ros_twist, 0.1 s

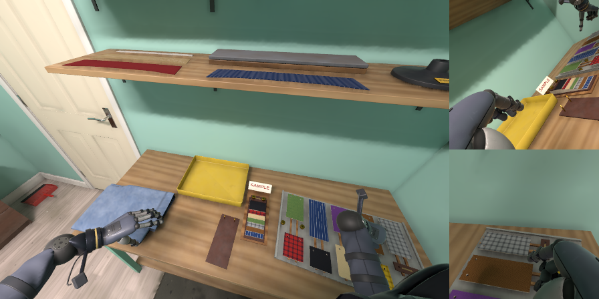R 284 -606 158, 42 -37 -83, -67 -74 0, 72, tips 15 -12 123, 15 106 124, 6 43 75, -10 40 66, -22 39 60. L 451 173 194, 17 -47 -87, -29 82 -50, 96, tips 15 12 123, 21 -106 124, 4 -106 125, -13 -107 122, -28 -104 102. Base. Head -15 41. Camera 127 -24 811, 73 -19 -66, -25 -97 0

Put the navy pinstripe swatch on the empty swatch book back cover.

right_twist: {linear: {x: 0.009, y: 0.004, z: -0.001}, angular: {x: 0.00, y: 0.00, z: 0.00}}
right_gripper: {position: 0.072}
right_thumb: {thumb_x: 0.000, thumb_y: 0.000, thumb_z: 0.000}
right_index: {index_x: 0.000, index_y: 0.000, index_z: 0.000}
right_middle: {middle_x: 0.000, middle_y: 0.000, middle_z: 0.000}
right_ring: {ring_x: 0.000, ring_y: 0.000, ring_z: 0.000}
right_little: {little_x: 0.000, little_y: 0.000, little_z: 0.000}
left_twist: {linear: {x: 0.002, y: 0.005, z: 0.001}, angular: {x: 0.00, y: 0.00, z: 0.00}}
left_gripper: {position: 0.096}
left_thumb: {thumb_x: 0.000, thumb_y: 0.000, thumb_z: 0.000}
left_index: {index_x: 0.000, index_y: 0.000, index_z: 0.000}
left_middle: {middle_x: 0.000, middle_y: 0.000, middle_z: 0.000}
left_ring: {ring_x: 0.000, ring_y: 0.000, ring_z: 0.000}
left_little: {little_x: 0.000, little_y: 0.000, little_z: 0.000}
cmd_vel: {linear: {x: 0.097, y: 0.002}, angular: {z: 0.40}}
head: {pan: 0.00, tilt: 0.00}
